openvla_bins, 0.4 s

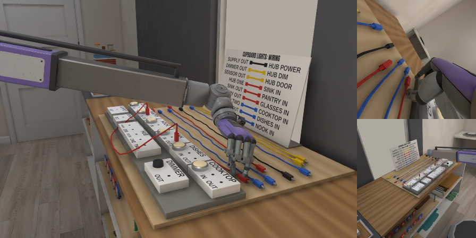R 149 129 699, -15 98 -16, 46 -8 -88, 16, tips 19 24 122, 15 72 123, 6 37 87, -9 32 79, -18 32 71. Base. Camera 1212, -1 -95 -30

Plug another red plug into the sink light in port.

120 92 136 133 111 117 46 126 127 128 128 128 128 128 128 128 128 128 128 128 128 128 128 128 128
